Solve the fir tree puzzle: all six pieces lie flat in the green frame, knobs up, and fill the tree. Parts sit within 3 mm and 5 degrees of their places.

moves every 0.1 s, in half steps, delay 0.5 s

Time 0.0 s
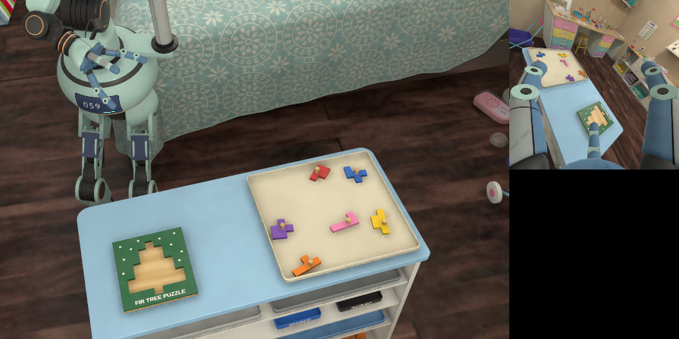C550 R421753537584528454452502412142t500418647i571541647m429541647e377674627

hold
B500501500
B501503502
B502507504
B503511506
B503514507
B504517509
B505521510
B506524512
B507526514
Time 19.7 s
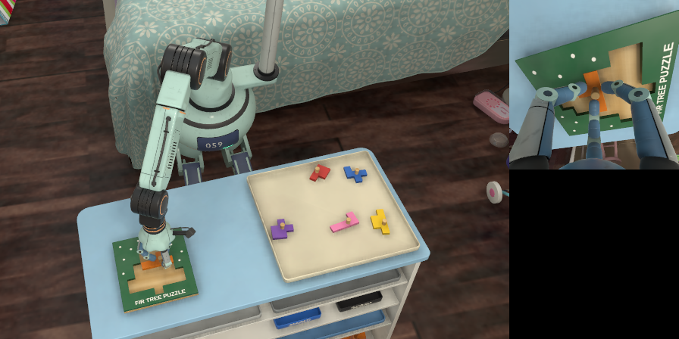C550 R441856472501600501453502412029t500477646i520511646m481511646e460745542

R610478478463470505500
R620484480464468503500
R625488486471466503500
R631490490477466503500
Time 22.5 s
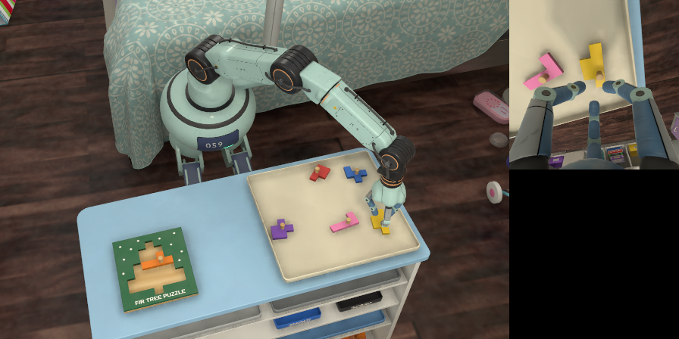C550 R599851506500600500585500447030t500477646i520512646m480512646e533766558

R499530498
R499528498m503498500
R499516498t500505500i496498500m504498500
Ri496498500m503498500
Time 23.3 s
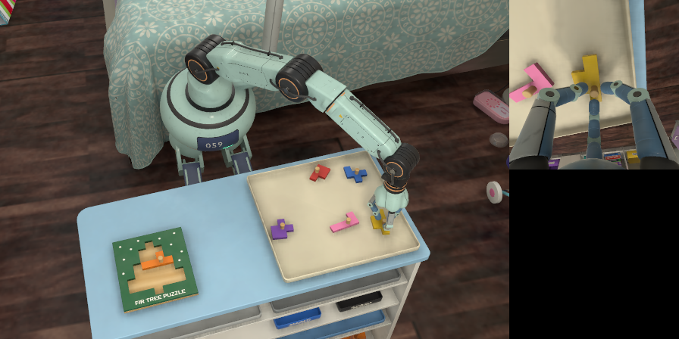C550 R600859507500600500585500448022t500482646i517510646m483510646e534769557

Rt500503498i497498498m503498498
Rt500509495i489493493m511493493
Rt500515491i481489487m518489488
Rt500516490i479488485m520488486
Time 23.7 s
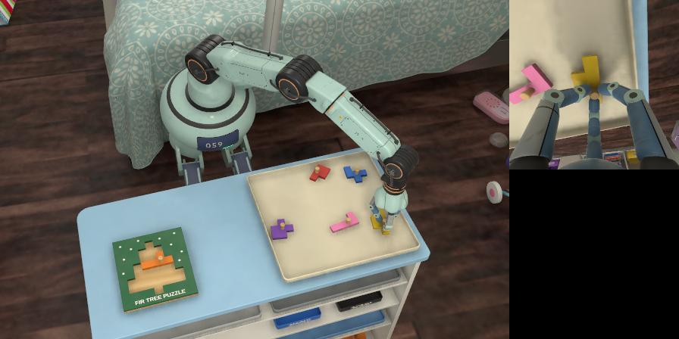C550 R600859507500600500585500448012t500488647i513508647m487508646e534769557

Ri480488487
R500498500t500515491
R500494500
R500486500
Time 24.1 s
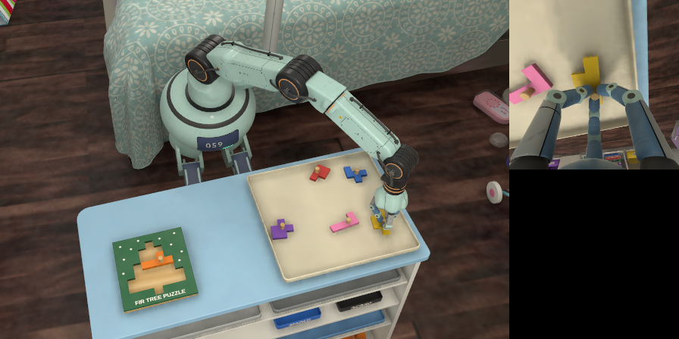C550 R600859507500600500585500448008t500489646i511506646m489507646e534769557

R500474500
R496462498499500498500
R480456485495504494500
R460456466489510486500
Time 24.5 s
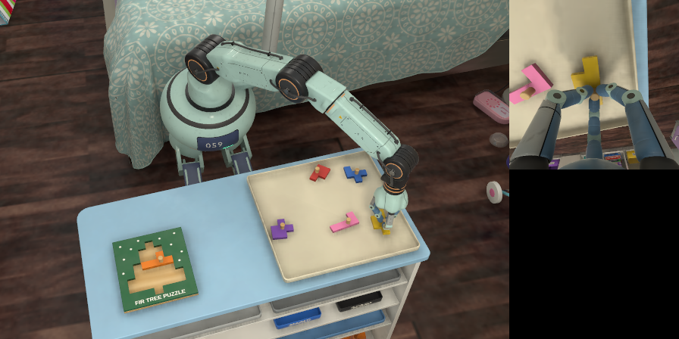C550 R600859507500600500585500448007t500490646i511506646m489507645e534768558

R439464447482518478500
R421470438476524473500
R408476433473526473500
R398480431476528476500
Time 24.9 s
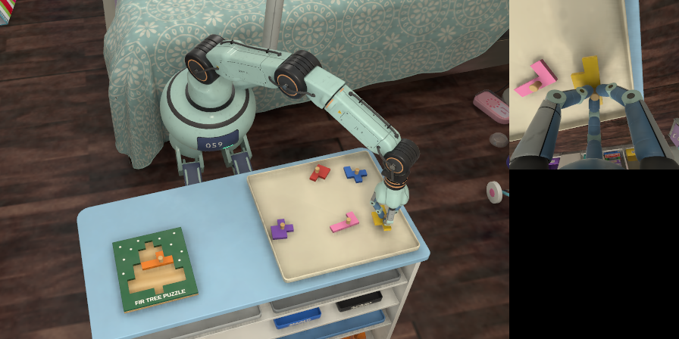C550 R598851505502600498585497447007t500490646i511506646m489507645e531762558

R392484430479528481500
R389488433483528485500
R384490437490530490500
R381490439496530495500
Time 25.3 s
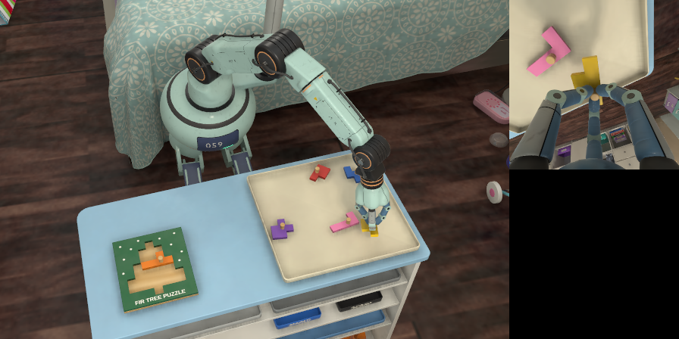C550 R583845491519596480572472436007t500490646i511506646m489507645e516744559

R377492443499532496500
R373494448500532497500
R374496455502530499500
R372498462503532497500
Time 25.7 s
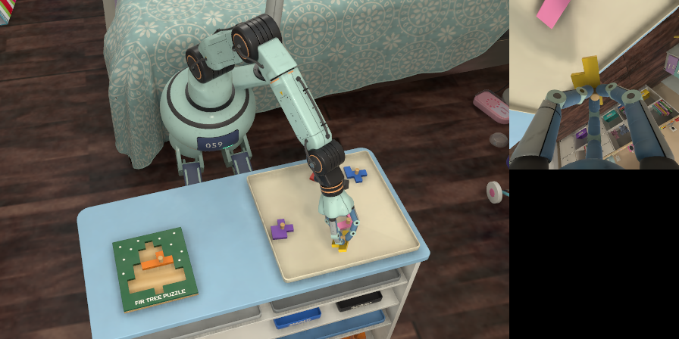C550 R558842475524590463552456427007t500490646i510506646m489507645e502736558

R370498466503532497500
R366500472502532499500i480489487m519488488
R364502478502532499500
R367502484504532499500
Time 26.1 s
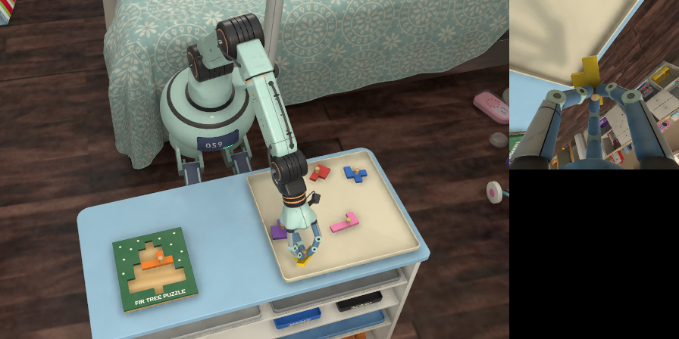C550 R531840464517590459533455417007t500490646i510506646m489507645e492734556

R366504490513532500500
R367508494521532501500
R372510501528530500500
R376510505533530499500
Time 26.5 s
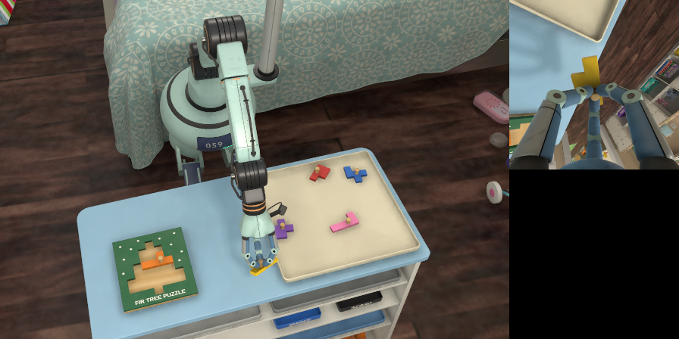C550 R502840457510590457511457411007t500490646i510506646m489507646e483733554

R385514508536528500500
R394520511537526498500
R412526512532522498500
R432528511523518500500
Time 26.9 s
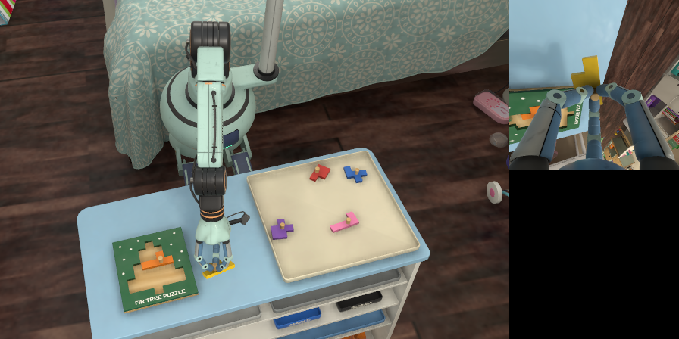C550 R472842456501595470489470405007t500490646i510506646m489507646e474736549

R459528507513510500500
R483524504506504501500
R496516501501502502500
hold
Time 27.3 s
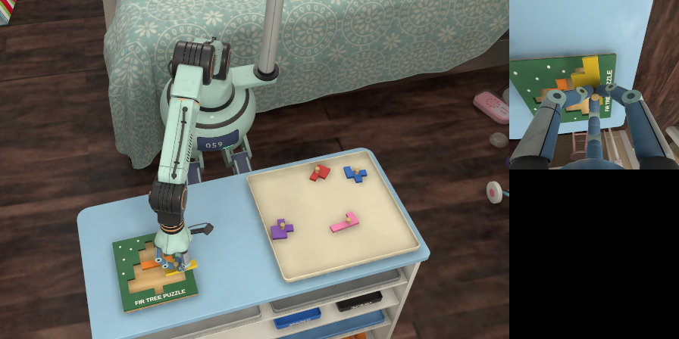C550 R449846459500600495470495405007t500490646i510506646m489507646e463747540

hold
hold
R498502501499500498500
R498506504496500495500
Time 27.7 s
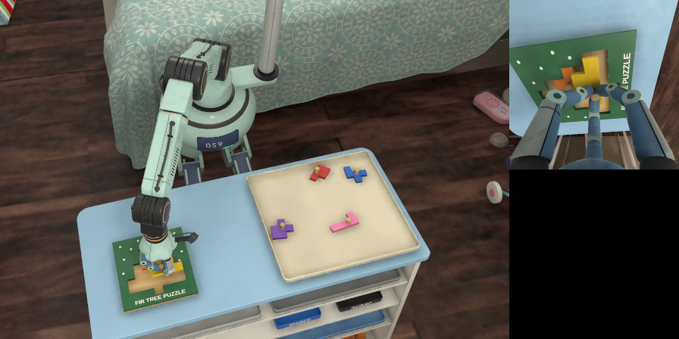C550 R444851460500600502465501406007t500490646i510506646m489507646e460752537

R497508505496500495500
R498508504
R501510502499500498500
R500512500
R500512500
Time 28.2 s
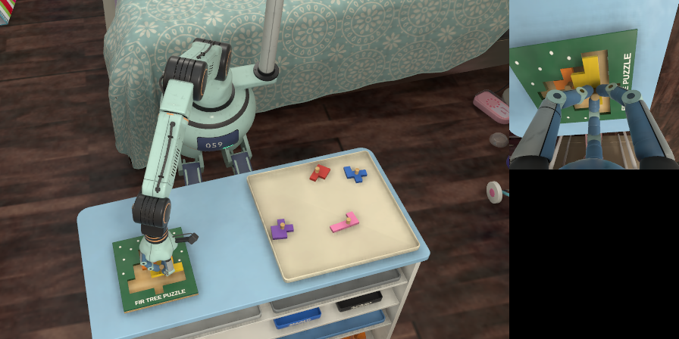C550 R444851460501600501465501406007t500490646i510506646m489507646e460752538

R500510500
R500510500
R500512500
R500512500
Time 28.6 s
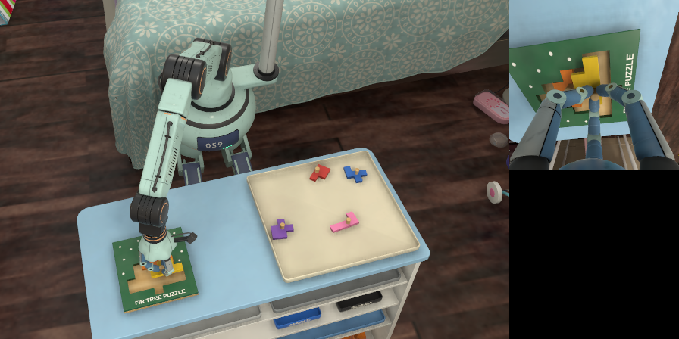C550 R444853461503600499465500406007t500490646i510506646m489507646e460752538

R503510503
R502508506502498499500
R501506504
R500506500500500500500t500515492m520489487
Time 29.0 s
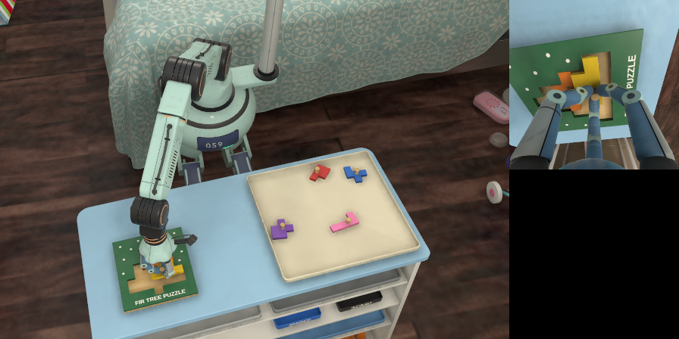C550 R443856461503600499465500406007t500490646i510506646m489507646e459753537

hold
hold
Rt500511494i484492490m515491490
Rt500504498i494497497m505497497
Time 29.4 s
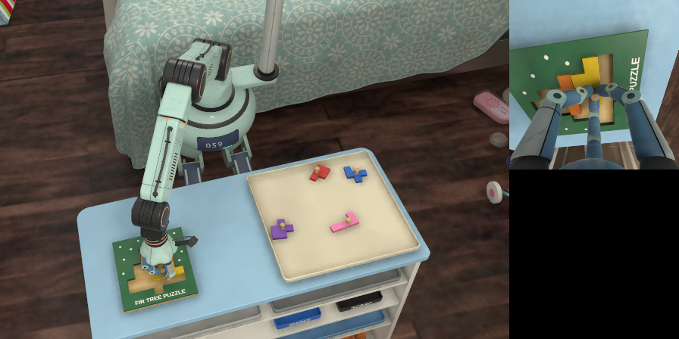C550 R444858462503600500465501406007t500490646i510506646m489507646e459754537

Rt500499500i501500500m499500500
Rt500497500i503502500m498502500
Rt500495500i504502500m496502500
Rt500493500i505503500m495503500
Rm496502501
Rm499501501
Rm500500501
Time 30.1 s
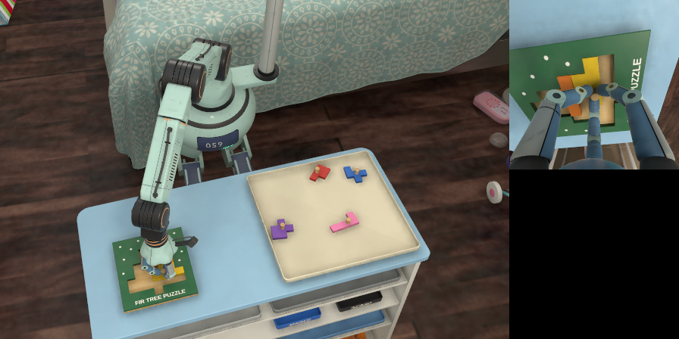C550 R444858461503600499465501406012t500488646i512507646m487508646e459754537

hold
hold
R501496502t500496500i503502500m495503500
R501488502m494503500
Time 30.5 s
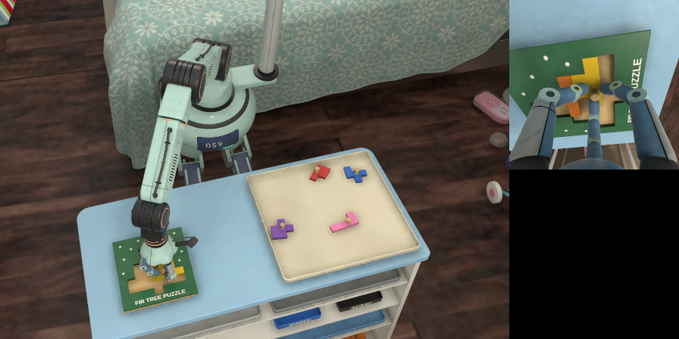C550 R444858461503600499465500406022t500481646i517510646m484510646e459754537

R500474500m496502500
R501464502498498501500m499500500
R515456503491494502500
R533454506481490505500
R554462513469484507500
R571472517461478509500
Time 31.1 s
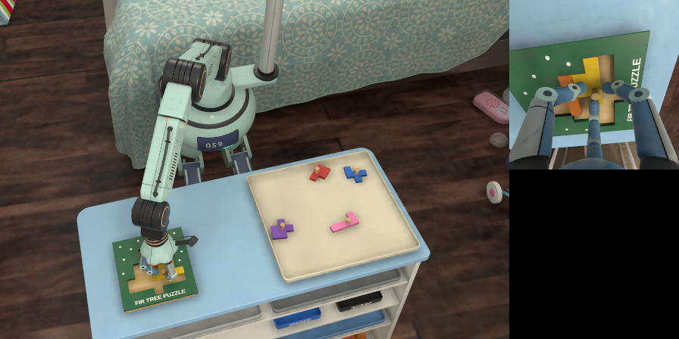C550 R444856462503600499465500406030t500477646i519512646m480512646e460752538

R587478525458472508500
R599484530461468509500
R610488537473462509500
R618490544486458509500
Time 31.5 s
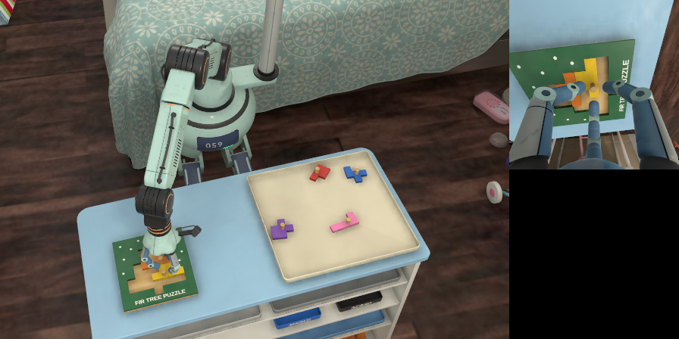C550 R449847462500599489471490405030t500477646i520512646m479512646e465740546

R619496548496458508500
R619502555501456507500
R617506562505454509500
R612510566508454509500
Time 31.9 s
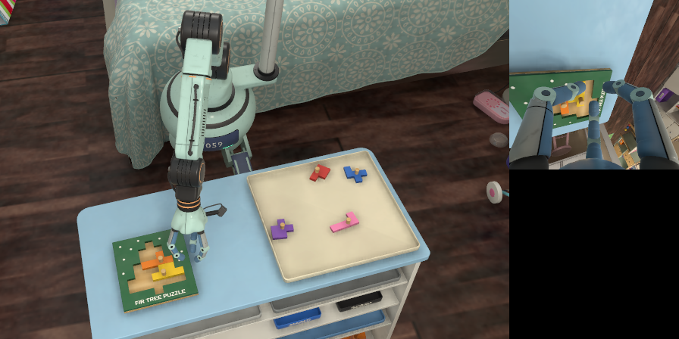C550 R469843468500592460494461408030t500477646i520512646m479512646e474727560

R600514563520458512500
R587518560533460515500
R574522553538466515500
R563526547539470517500
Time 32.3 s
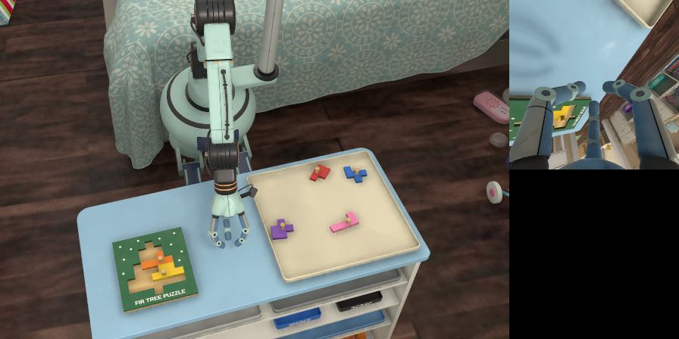C550 R494842479507591459526458413030t500477646i520512646m479512646e481723567

R549532538534476514500
R534536529526482510500
R519534518515490506500
R508526507
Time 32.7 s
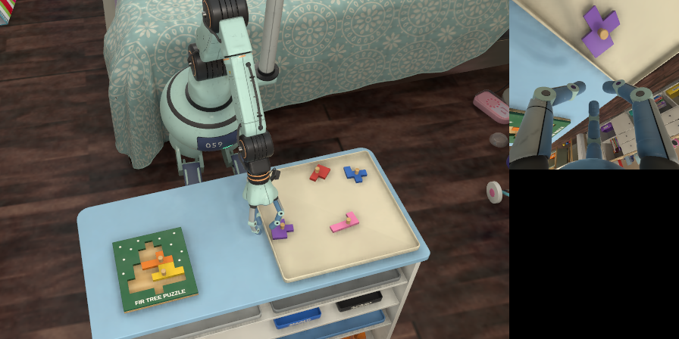C550 R515846494508597476556476421030t500477646i520512646m479512646e488724566

R501514502
hold
hold
R500500500
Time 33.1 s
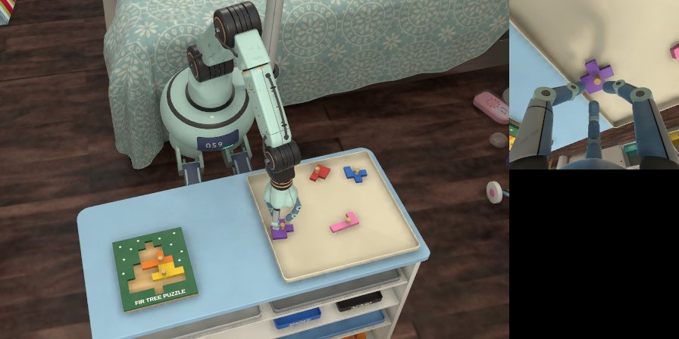C550 R524853502500600499570499428030t500477646i520512646m479512646e494731560

R500502500t500504500i497498500m504498500
R500512497
R502520493i497498500m504498500
R501520494t500504500i497498500m504498500
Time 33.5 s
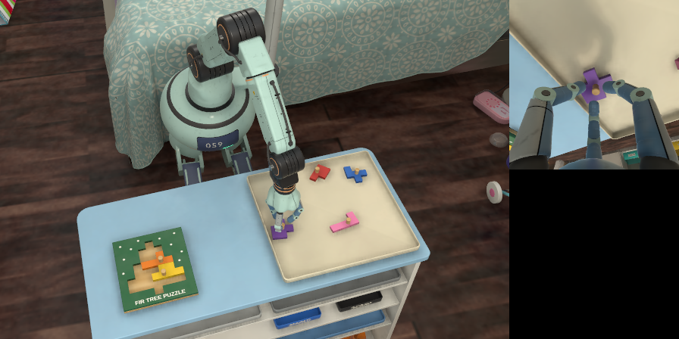C550 R525855503500600500570500429030t500477646i520512646m479512646e495732559

R500514497i497498500m504498500
R500506500500498500500t500504500i497498500m504498500
Rt500504500i496498500m504498500
Rt500504500i496498500m504498500
Rt500504500i496498500m504497500
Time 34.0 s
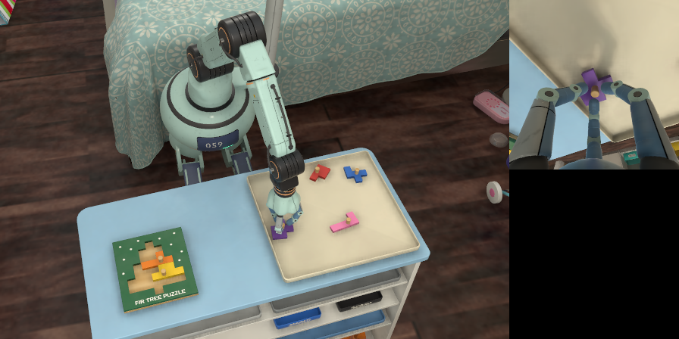C550 R525859502500600500570500429022t500481646i517510646m484509647e496734557

Rt500504500i498499500m501500500
Rt500502499i496497498m505497497
Rt500508495i488493492m513493492
Rt500514491i480488486m520488486
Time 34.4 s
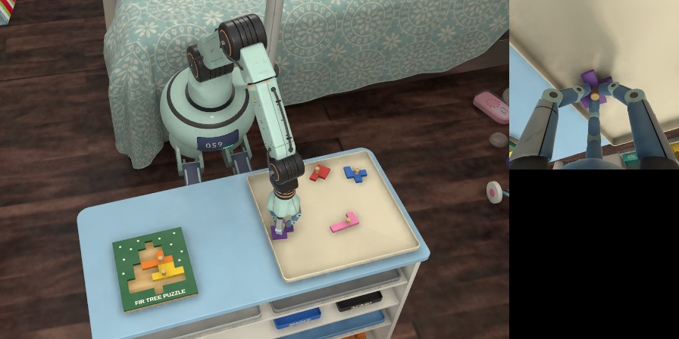C550 R525859502500600500571500429012t500487646i513508647m488507647e496735556

Rt500515491i479488486m521488486
Ri480489487
R500498500
R500494500m520489487
R500486500
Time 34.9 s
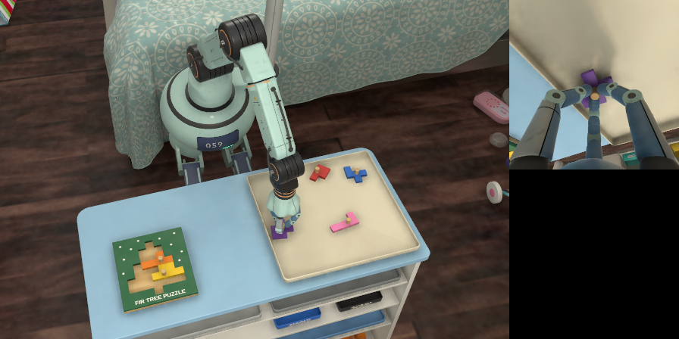C550 R525859502500600500571500429008t500488646i511507646m489506646e496735556

R500474500
R499464498499500498500
R487456493492500496500
R470452485482498494500
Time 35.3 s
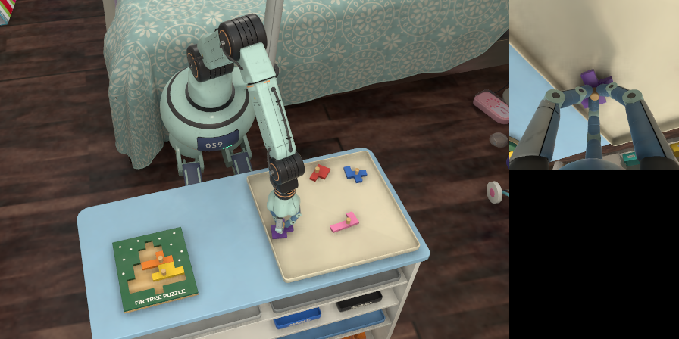C550 R525859502500600500571500429007t500489645i511506646m490505646e496734557

R450458476471498490500
R434466469463496489500
R416472463461494493500
R402478458463494499500
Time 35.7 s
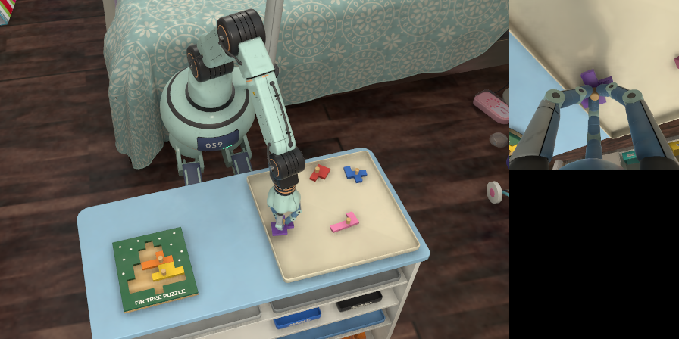C550 R525853501501600499571499429007t500489645i511506646m490505646e493730560

R388482457474496506500
R376486458486496511500
R370490463493496513500
R368496470497496515500
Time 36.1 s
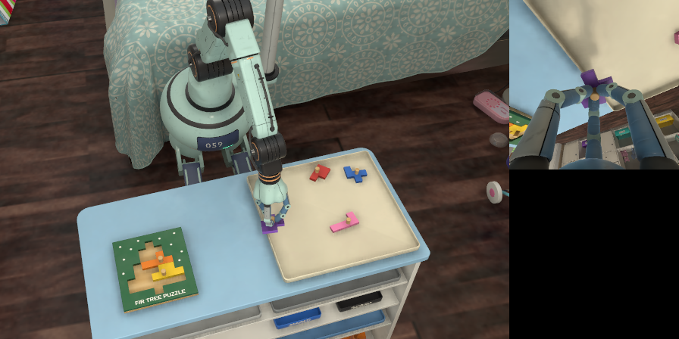C550 R513844495509597476572477434007t500489645i511506646m490505646e484722569

R366500477501496517500
R368504483505496516500
R369510490517496512500
R377514494530496509500m521490487
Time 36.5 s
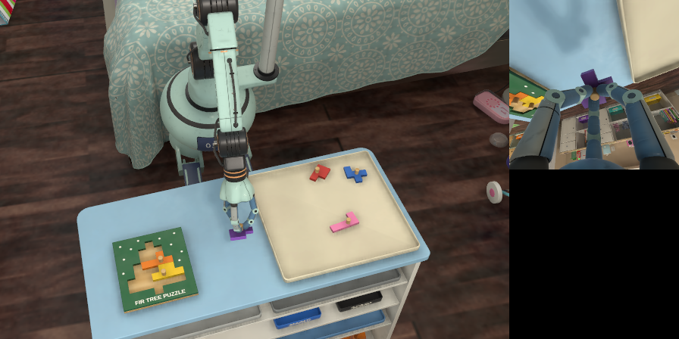C550 R488840485506592461575470441007t500489645i511506646m490505646e477720570

R393518499539496504500
R409522502540496499500
R426528503534498498500
R444532504526498497500
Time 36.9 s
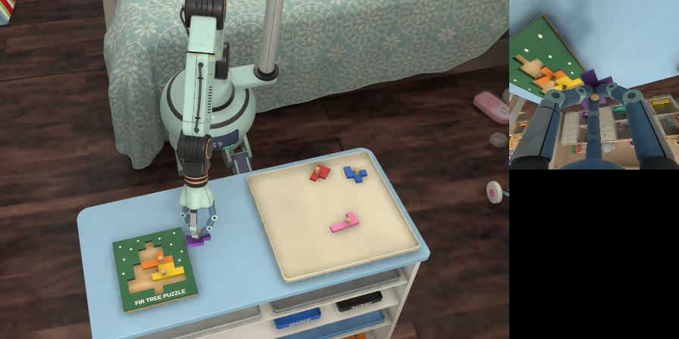C550 R459840480498593463580479444007t500489645i511506646m490505646e470723565

R468530502514498499500
R488524502
R498514501
hold
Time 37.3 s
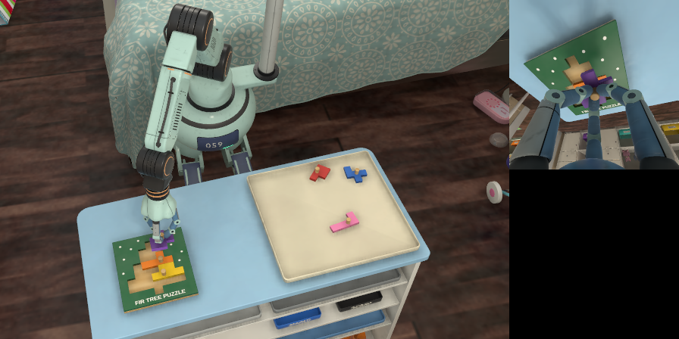C550 R437845481498599489582495443007t500489645i511506646m490506646e460733553

hold
hold
R502500499499500498500
R503502495
